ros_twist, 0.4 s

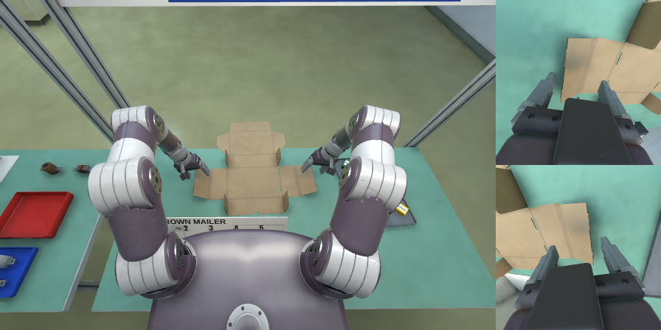R 482 -297 86, -1 24 -97, 5 -97 -24, 84. L 459 227 85, 0 -24 -97, 5 -97 24, 84. Base. Head 0 58. Camera 12 0 884, 53 0 -85, 0 -100 0

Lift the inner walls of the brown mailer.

right_twist: {linear: {x: 0.000, y: 0.009, z: -0.094}, angular: {x: 0.21, y: 0.02, z: 0.00}}
right_gripper: {position: 0.054}
left_twist: {linear: {x: 0.002, y: -0.008, z: -0.096}, angular: {x: -0.22, y: -0.02, z: 0.01}}
left_gripper: {position: 0.055}
cmd_vel: {linear: {x: 0.000, y: 0.000}, angular: {z: 0.000}}
head: {pan: 0.00, tilt: 0.00}
